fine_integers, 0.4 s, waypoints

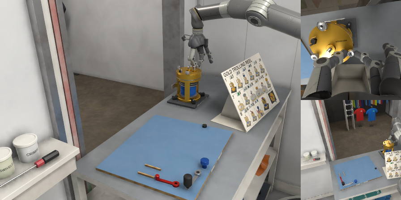R 787 -151 1007, 0 0 -100, -16 -99 0, 17, tips 0 -22 175, 30 100 174, 0 18 178, -30 102 174. Base. Camera 98 1320 1522, 52 -75 -41, -83 -56 -4
78715,-15117,100650,-31299,2576,48,1696,0,-2185,17534,3034,9998,17395,0,1841,17769,-3034,10206,17353,0,0,0

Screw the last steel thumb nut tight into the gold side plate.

78711,-15084,100671,-27330,15431,45,234,0,-1420,17265,3034,9495,17625,0,580,17293,-3034,10007,17425,1,0,1
